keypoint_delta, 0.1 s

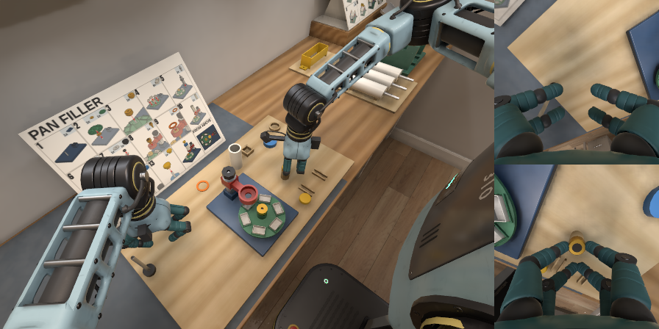R 109 550 408, 0 100 0, 15 0 99, 20, tips 19 -17 130, 19 19 131, -19 7 131, -19 -4 131. L -201 508 199, 0 100 0, 97 0 25, 32, tips 19 24 109, 19 -24 109, -19 -24 109, -19 24 109. Base. Camera 608, -3 79 61, 100 3 0

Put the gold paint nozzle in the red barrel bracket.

R500496500503501514498501485t500510497i500484494m500484492r500515492 L500500500504500501496500499t500500500i500500500m500500500r500500500 B500500500
